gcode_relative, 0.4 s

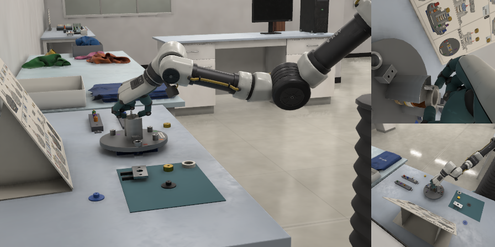R 580 -560 86, -1 -54 -84, 100 0 -1, 17, tips 17 25 106, 17 69 107, 7 44 67, -10 42 60, -22 41 54. Base. Camera 746 770 407, -23 -94 -25, -97 24 -2

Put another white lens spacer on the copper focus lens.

G91 G1 X0.4 Y-0.6 Z-1.4 A0.0 B0.0 C0.0 S14.4
